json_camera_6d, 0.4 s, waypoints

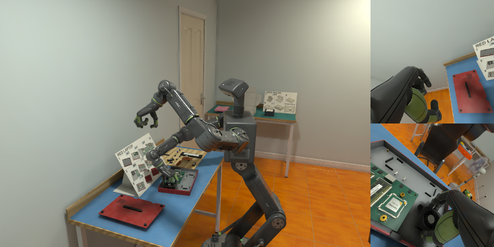R -100 386 1645, 0 95 30, 97 7 -23, 53, tips 15 12 125, 24 79 125, 6 80 124, -10 43 56, -22 42 51. L -182 26 1217, 1 96 28, 100 -1 -2, 18, tips 17 -23 106, 17 -70 108, 6 -43 74, -10 -40 66, -22 -39 60. Base. Camera 877, 0 -96 -29
{"right": {"position": [-0.100, 0.386, 1.645], "rotation": [0.240, -0.295, 0.925, 0.971, 0.069, -0.230], "gripper": 0.053, "thumb": [0.015, 0.012, 0.125], "index": [0.024, 0.079, 0.125], "middle": [0.006, 0.080, 0.124], "ring": [-0.010, 0.043, 0.056], "little": [-0.022, 0.042, 0.051]}, "left": {"position": [-0.182, 0.026, 1.217], "rotation": [0.021, -0.279, 0.960, 1.000, -0.006, -0.023], "gripper": 0.018, "thumb": [0.017, -0.023, 0.106], "index": [0.017, -0.070, 0.108], "middle": [0.006, -0.043, 0.074], "ring": [-0.010, -0.040, 0.066], "little": [-0.022, -0.039, 0.060]}, "base": [0.000, 0.000, 0.000]}

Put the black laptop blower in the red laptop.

{"right": {"position": [-0.099, 0.391, 1.646], "rotation": [0.240, -0.294, 0.925, 0.971, 0.070, -0.230], "gripper": 0.038, "thumb": [0.017, 0.030, 0.123], "index": [0.022, 0.066, 0.124], "middle": [0.006, 0.076, 0.123], "ring": [-0.010, 0.043, 0.056], "little": [-0.022, 0.042, 0.051]}, "left": {"position": [-0.182, 0.026, 1.218], "rotation": [0.021, -0.278, 0.960, 1.000, -0.006, -0.024], "gripper": 0.019, "thumb": [0.017, -0.023, 0.107], "index": [0.017, -0.070, 0.108], "middle": [0.006, -0.043, 0.074], "ring": [-0.010, -0.040, 0.066], "little": [-0.021, -0.039, 0.060]}, "base": [0.000, 0.000, 0.000]}
